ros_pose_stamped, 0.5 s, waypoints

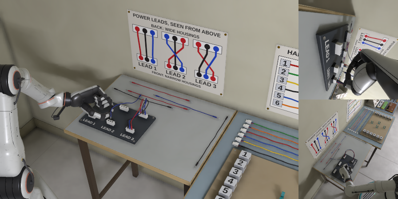R 569 162 861, 35 -85 -38, 92 38 0, 0, tips 24 56 155, 26 76 156, 9 64 89, -14 61 79, -31 59 72. Base. Camera -66 -1007 2030, 45 62 -64, 78 -62 -6
pose: {position: {x: 0.5695, y: 0.1624, z: 0.8613}, orientation: {x: 0.462, y: 0.690, z: -0.308, w: 0.463}}
gripper: {position: 0.0000}
thumb: {thumb_x: 0.0243, thumb_y: 0.0558, thumb_z: 0.1546}
index: {index_x: 0.0264, index_y: 0.0757, index_z: 0.1565}
middle: {middle_x: 0.0095, middle_y: 0.0638, middle_z: 0.0885}
ring: {ring_x: -0.0141, ring_y: 0.0608, ring_z: 0.0791}
little: {little_x: -0.0312, little_y: 0.0593, little_z: 0.0721}
base: {forward: 0.0000, left: 0.0000, turn_left: 0.000}

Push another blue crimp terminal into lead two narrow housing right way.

pose: {position: {x: 0.5697, y: 0.1619, z: 0.8619}, orientation: {x: 0.464, y: 0.688, z: -0.310, w: 0.464}}
gripper: {position: 0.0003}
thumb: {thumb_x: 0.0253, thumb_y: 0.0613, thumb_z: 0.1516}
index: {index_x: 0.0273, index_y: 0.0699, index_z: 0.1526}
middle: {middle_x: 0.0094, middle_y: 0.0639, middle_z: 0.0885}
ring: {ring_x: -0.0141, ring_y: 0.0603, ring_z: 0.0795}
little: {little_x: -0.0302, little_y: 0.0586, little_z: 0.0729}
